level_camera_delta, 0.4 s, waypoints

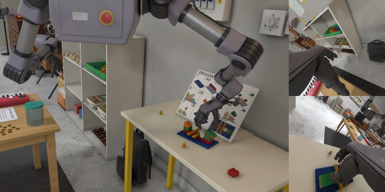R 321 549 1116, 0 100 -1, -100 0 -8, 44, tips 15 17 124, 23 76 125, 5 76 125, -11 40 65, -27 38 59. L -497 428 1496, 0 100 0, -10 0 -99, 96, tips 15 12 123, 26 -105 124, 5 -106 125, -16 -106 122, -40 -102 103. Base. Camera 647, 2 34 94, 100 -5 0

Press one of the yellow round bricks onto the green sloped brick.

R479503493501563500501t500500500i500500500r500500500l500500500 L500500500500500500500 B500500500
